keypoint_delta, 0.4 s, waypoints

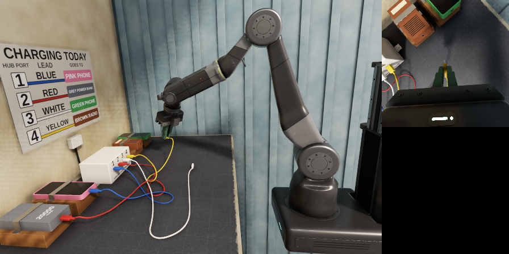R -129 282 942, -29 91 29, 70 0 71, 9. Base. Camera 371, -2 26 97, 100 7 0

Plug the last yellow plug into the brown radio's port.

R468516536491500464464500461 B500500500
